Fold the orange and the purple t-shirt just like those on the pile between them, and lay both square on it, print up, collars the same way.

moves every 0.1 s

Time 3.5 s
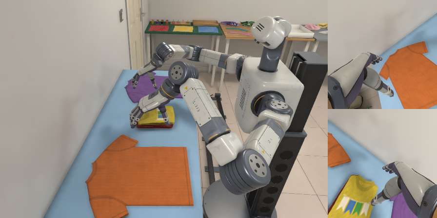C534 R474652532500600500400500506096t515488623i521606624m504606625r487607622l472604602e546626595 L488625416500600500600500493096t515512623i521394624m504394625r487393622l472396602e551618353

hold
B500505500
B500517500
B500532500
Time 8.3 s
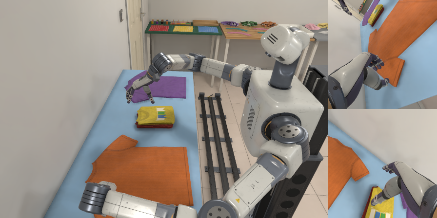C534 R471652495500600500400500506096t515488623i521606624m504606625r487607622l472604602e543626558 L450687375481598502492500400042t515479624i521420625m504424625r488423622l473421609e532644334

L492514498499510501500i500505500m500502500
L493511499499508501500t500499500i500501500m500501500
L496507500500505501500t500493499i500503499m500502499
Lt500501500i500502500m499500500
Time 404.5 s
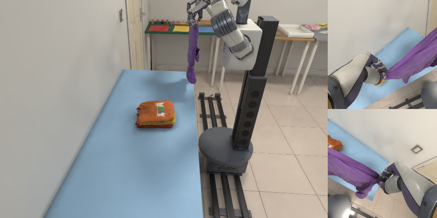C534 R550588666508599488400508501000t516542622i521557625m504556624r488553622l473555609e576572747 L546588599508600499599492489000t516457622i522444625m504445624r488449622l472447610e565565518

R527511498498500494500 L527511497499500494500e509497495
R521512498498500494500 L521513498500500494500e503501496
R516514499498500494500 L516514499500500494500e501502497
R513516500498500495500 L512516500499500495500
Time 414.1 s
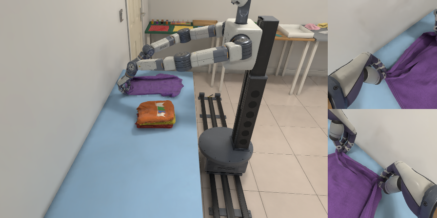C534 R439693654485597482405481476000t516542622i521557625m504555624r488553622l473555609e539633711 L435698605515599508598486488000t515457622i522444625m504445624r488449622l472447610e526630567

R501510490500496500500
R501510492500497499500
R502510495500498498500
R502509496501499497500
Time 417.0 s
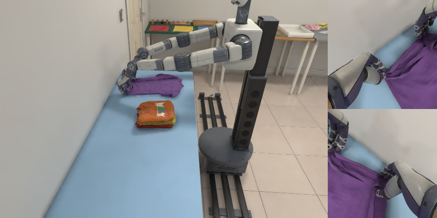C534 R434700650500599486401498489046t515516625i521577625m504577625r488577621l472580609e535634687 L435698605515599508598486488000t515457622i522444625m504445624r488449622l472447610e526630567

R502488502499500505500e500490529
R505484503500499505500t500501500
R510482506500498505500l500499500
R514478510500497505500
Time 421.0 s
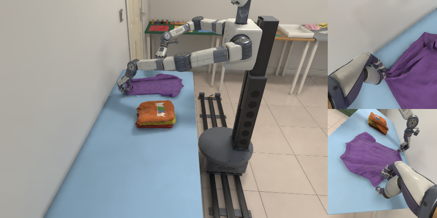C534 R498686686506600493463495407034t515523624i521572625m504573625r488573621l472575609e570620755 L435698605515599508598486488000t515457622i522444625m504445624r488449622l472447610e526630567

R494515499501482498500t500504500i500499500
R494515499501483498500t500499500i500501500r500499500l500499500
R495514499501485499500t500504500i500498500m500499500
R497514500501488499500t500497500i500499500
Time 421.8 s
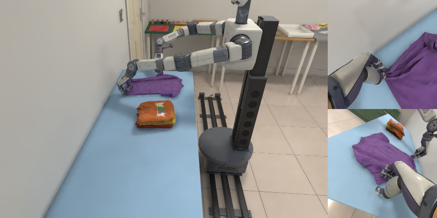C534 R495697686511599496490497401035t515522624i521571625m504572625r488572621l472574609e559627745 L435698605515599508598486488000t515457622i522444625m504445624r488449622l472447610e526630568

R501512500
R500510500
R500508500
R499506500
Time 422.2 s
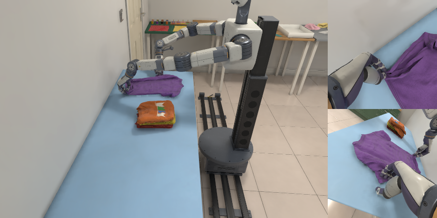C534 R495701686511599496490497401035t515522624i521571625m504572625r488572621l472574609e559630745 L435698605515599508598486488000t515457622i522444625m504445624r488449622l472447610e526630568

R500504500
R500503500
hold
Rm500500501
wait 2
R500503500498500500500t500502500r500495500l500494500
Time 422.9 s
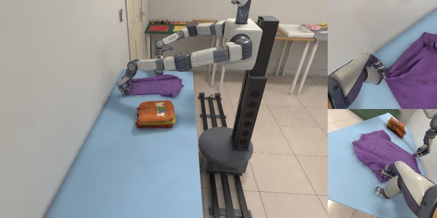C534 R495701686510599496490497401034t515522624i521571625m504571625r488572621l472574609e559630744 L435698605515599508598486488000t515457622i522444625m504445624r488449622l472447610e526630568

R500504500495500501500t500507499i500497500m500499500
R500503499495500501500t500501500i500501500m500501500r500495500
R500503498497500500500t500504499i500498500m500499500l500498500
R500503497t500508499i500496500m500498500r500498500l500498500
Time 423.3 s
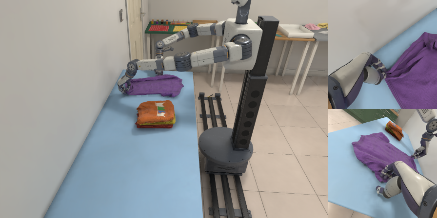C534 R495702685509599490490491401030t515525624i521570625m504570625r488566621l472568609e560632745 L435698605515599508598486488000t515457622i522444625m504445624r488449622l472447610e526630568

R500503497499500500500t500508499
R500502497498500500500t501510498i500495499m500497500r500498500
R500502498t500505499m500498500r500497500l501497500
R500501498498500500500t500506499i500496499m500497500
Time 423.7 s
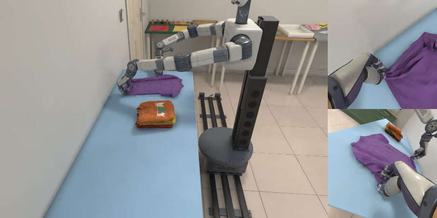C534 R495702684509599488490489401014t516535622i521564624m504565624r488564621l472566609e560633745 L435698605515599508598486488000t515457622i522444625m504445624r488449622l472447610e526630568

R500501498498500500500t500505499i500495499r500498500l500497500
R500501498498500500500t500505499m500498501r500498500l500498500
R500501498497500500500t500504499i500496500m500498501r500497500l500498500
Rm500498500l500498500
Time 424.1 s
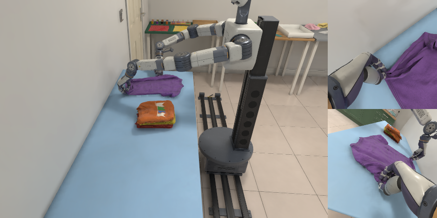C534 R495702683509598484490485402004t516541621i521559624m504561624r488561621l473563609e561634744 L435698605515599508598486488000t515457622i522444625m504445624r488449622l472447610e526630568

R500501499498500500500t500503499i500497500m500498500r500497500l500497500
Rt500503499i500497499m500498500l500497500
Rr500498500
R500500500r500498500
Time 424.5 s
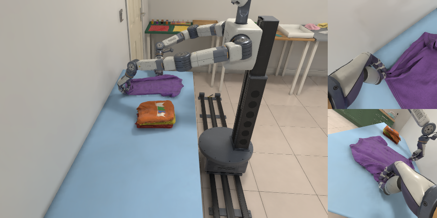C534 R495702683509598482490483402000t516543621i521557624m504559624r488558621l472560609e561635744 L435698605515599508598486488000t515457622i522444625m504445624r488449622l472447610e526630568

R501497500501500500500t500503500l500499500
R501493500502500500500i500498500
R502488500504500500500i500497499m500499500l500499500
R503484500505500499500t501503499i500496499m500498500r500499500l500498500
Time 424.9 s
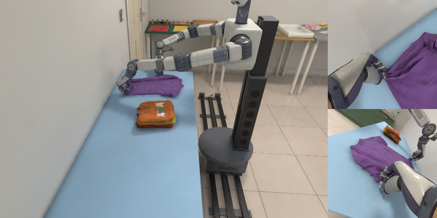C534 R495700683509598484490485402000t516543621i521558624m504558624r488556621l472559609e561633745 L435698605515599508598486488000t515457622i522444625m504445624r488449622l472447610e526630568

R505481500505500499500t501504499r500498500e499481505
R505483500505500499500m500498500e501484505
R504485500504500500500i500496499e501488504
R502492500i500495499m500498500r500499500l500499500
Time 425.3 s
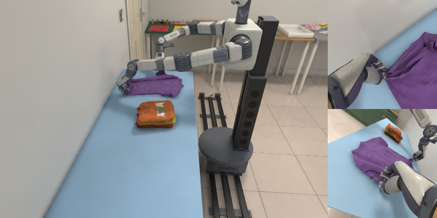C534 R497693683510599492490493401000t516544621i521558624m504556624r488555621l472557609e561627747 L435698605515599508598486488000t515457622i522444625m504445624r488449622l472447610e526630567

Rt500505498
Ri499494499r500499500l500499500
R500500500r500499500l500499500
Rm500499500l500499500
Rt501506498m500498500r500499500l500499500
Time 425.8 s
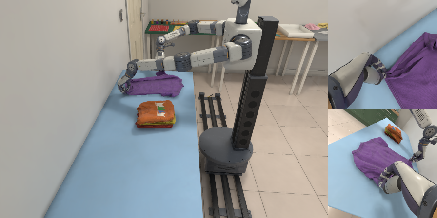C534 R497692683509599492490493401000t515543622i521556625m504554624r488553621l472555609e561626747 L435698605515599508598486488000t515457622i522444625m504445624r488449622l472447610e526630567

Ri500494498
R500499500t501507498r500499500l500499500
hold
Rm500498499r500499500l500499500
hold
Ri499493497r500499500
hold
R501498500
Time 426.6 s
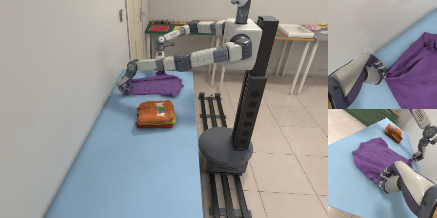C534 R497692683509599492490493401000t515544622i521556625m504554624r488551621l472554609e561626748 L435698605515599508598486488000t515457622i522444625m504445624r488449622l472447610e526630567

R503494499i500493498
R506488499501499500500
R509483498501498500500
R510480497502498499500t501507497l501499500
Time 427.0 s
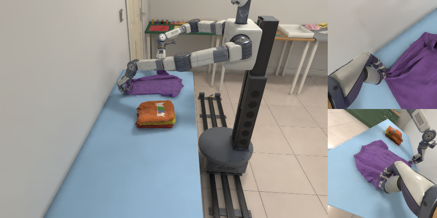C534 R500687683509599493491494401000t516544622i521556625m504554624r488551621l472554609e563624749 L435698605515599508598486488000t515457622i522444625m504445624r488449622l472447610e526630567

R510480496502498499500
R510481494503498500500
R509481490503498500500
R509483484504497499500e495487497
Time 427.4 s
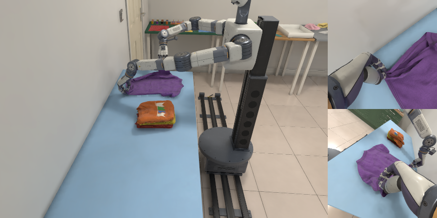C534 R504679680510599498494498400000t516544622i521556625m504554624r488551621l473553609e564620750 L435698605515599508598486488000t515457622i522444625m504445624r488449622l472447610e526630567

R509485480506497499500e489485492
R508488478506498500500
R507492477506498500500
R506495476507498500500
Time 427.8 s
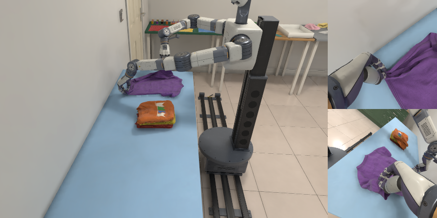C534 R507674671510599507498508400000t516544622i521556625m504554624r488551621l473553609e559615747 L435698605515599508598486488000t515457622i522444625m504445624r488449622l472447610e526630568

R504497475508498500500
R504498474507498500500
R503500474507498500500e482489479
R503504475507498500500
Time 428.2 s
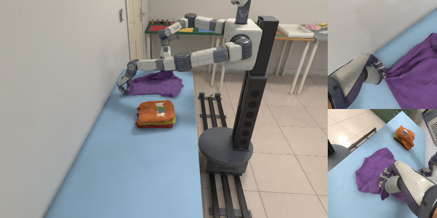C534 R509674661510598518501518402000t516544622i521556625m504554624r488551621l473553609e552611740 L435698605515599508598486488000t515457622i522444625m504445624r488449622l472447610e526630567

R503508475508498500500
R503512476507498500500
R502514476507498500500
R502517477506498501500
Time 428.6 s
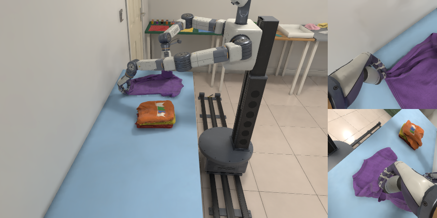C534 R510678652510596528504527404000t516544622i521556625m504554624r488551621l473553609e544610729 L435698605515599508598486488000t515457622i522444625m504445624r488449622l472447610e526630567

R501518479506498501500
R501519481505498501500
R501521482505498500500
R501521485505498500500e490505477
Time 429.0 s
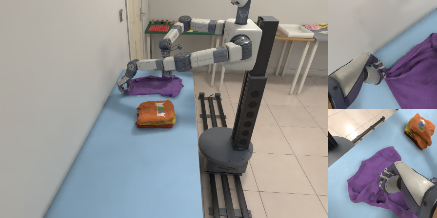C534 R510687644508593536506536407000t516544622i521556625m504554624r488551621l473553609e539613719 L435698605515599508598486488000t515457622i522444625m504445624r488449622l472447610e526630567

R501520487504498500500e492503480
R500519489503499501500e494506483
R500517491503499501500
R500514494
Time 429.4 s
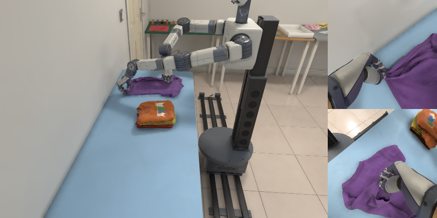C534 R510694639507591541508541409000t516544622i521556625m504554624r488551621l473553609e536615711 L435698605515599508598486488000t515457622i522444625m504445624r488449622l472447610e526629568

R500512496501499500500
R500509497501500500500
R500506498
R500504499
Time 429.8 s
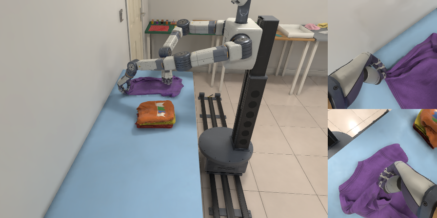C534 R510698638507590542508542409000t516544622i521556625m504554624r488551621l473553609e536617709 L435698605515599508598486488000t515457622i522444625m504445624r488449622l472447610e526629568

R500502499
hold
hold
hold
R501496500
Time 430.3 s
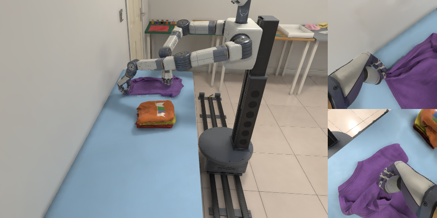C534 R510698638507590542508542409000t516544622i521556625m504554624r488551621l473553609e536618709 L435698605515599508598486488000t515457622i522444625m504445624r488449622l472447610e526629568

R502492500499499500500
R503489499498499500500
R504487498497500500500
R505488497497500500500
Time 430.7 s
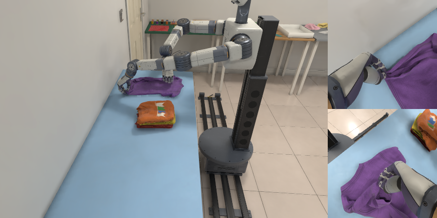C534 R512693638506592539508539408000t516544622i521556625m504554624r488551621l473553609e536616711 L435698605515599508598486488000t515457622i522444625m504445624r488449622l472447610e526629568

R506490496497500499500
R508492494497500499500
R509494493497499499500e501495504
R510496493
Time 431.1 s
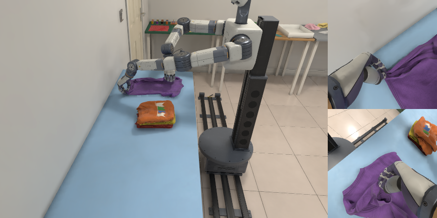C534 R515691635507593536510535407000t516544622i521556625m504554624r488551621l473553609e536615712 L435698605515599508598486488000t515457622i522444625m504445624r488449622l472447610e526630568

R508498493499499500500
R507500493
R506504494500500500500
R504507494502500500500
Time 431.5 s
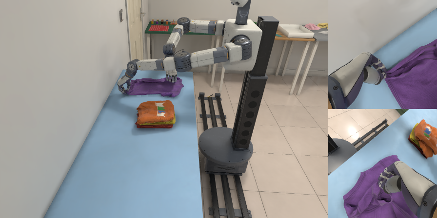C534 R518691632507593535510535407000t516544622i521556625m504554624r488551621l473553609e536614711 L435698605515599508598486488000t515457622i522444625m504445624r488449622l472447610e526630567

R502507495
R501507497502500500500
R501505498
hold
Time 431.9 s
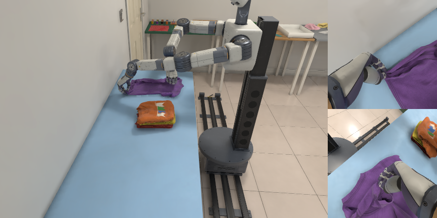C534 R518693631507592538510537408000t516544622i521556625m504554624r488551621l473553609e535615708 L435698605515599508598486488000t515457622i522444625m504445624r488449622l472447610e526630567

hold
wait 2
R498501501
R497502502500501500500
R495503503501502500500
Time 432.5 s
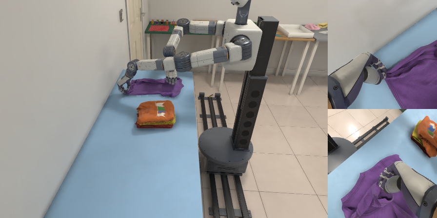C534 R517694631507592537509537407000t516544622i521556625m504554624r488551621l473553609e535616709 L435698605515599508598486488000t515457622i522444625m504445624r488449622l472447610e526630567

R494503504501503500500
R493504504500503500500
R493504504500503500500
R492504505500503500500
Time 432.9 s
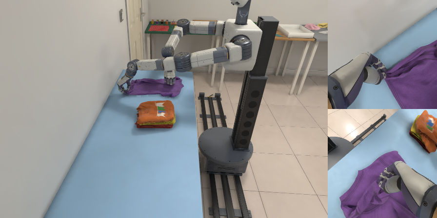C534 R515695633509592538505537407000t516544622i521556625m504554624r488551621l473553609e535617709 L435698605515599508598486488000t515457622i522444625m504445624r488449622l472447610e526630567

R492504505500503500500
R492504505500504500500
R492503506500504501500
R491503506500504501500
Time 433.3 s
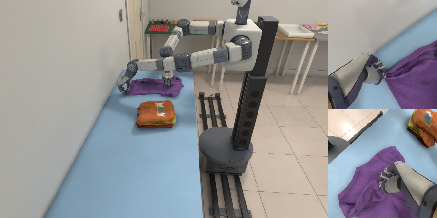C534 R512697635510592537501537407000t516544622i521556625m504554624r488551621l473553609e536618710 L435698605515599508598486488000t515457622i522444625m504445624r488449622l472447610e526630567

R490504506500504500500
R491503506500504500500
R492503505500504500500
R494502504500503500500
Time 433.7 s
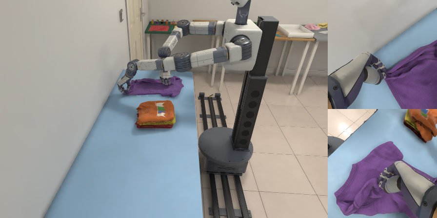C534 R508698638512592537495537407000t516544622i521556625m504554624r488551621l473553609e536619711 L435698605515599508598486488000t515457622i522444625m504445624r488449622l472447610e526630567

R496501502500502500500e500498500
R498500501e500497500
Re500498499
hold
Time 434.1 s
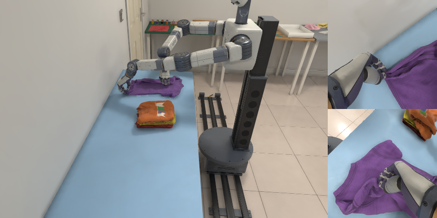C534 R507698638513592536494537407000t516544622i521556625m504554624r488551621l473553609e536618711 L435698605515599508598486488000t515457622i522444625m504445624r488449622l472447610e526630567

hold
hold
hold
R502500499500499500500
R503499498500497500500
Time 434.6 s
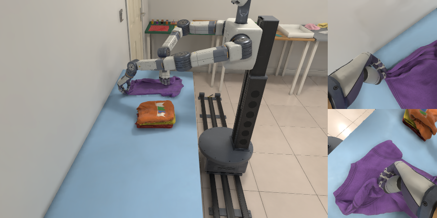C534 R507698638513592536494537407000t516544622i521556625m504554624r488551621l473553609e536618711 L435698605515599508598486488000t515457622i522444625m504445624r488449622l472447610e526630568

R505499496500494500500
R505499495500493500500
R505500495500493500500
R503501496500494500500
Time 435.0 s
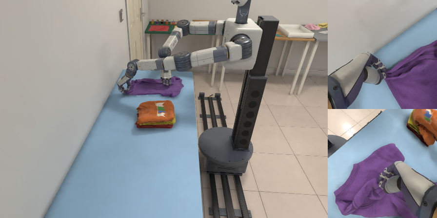C534 R509698636509592537503537407000t516544622i521556625m504554624r488551621l473553609e536619710 L435698605515599508598486488000t515457622i522444625m504445624r488449622l472447610e526629568

R502503497500495500500
R501504498500496500500
R501503499499497500500t500503499i499496498m499500500r500502500l499502500
R500502500498499500500t500494502i500502500m500505501r499508501l499508500
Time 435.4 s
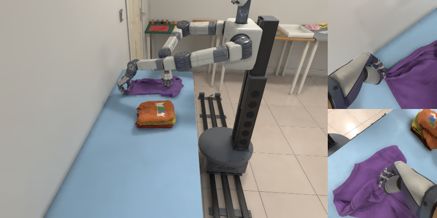C534 R510699635507592537508537407000t516544622i521556625m504554624r488551621l473553609e536620708 L435698605515599508598486488000t515457622i522444625m504445624r488449622l472447610e526629568

R499502499496500499500t499488502i500506500m500509501r500507500l499511500
R499502498495500499500t500487502i500506500r500508500l500507500
R499501497494500499500t500489501i500507500m500507500r500509500l500508500
R498500496494500500500i500505500m500505500r500508500l501506500
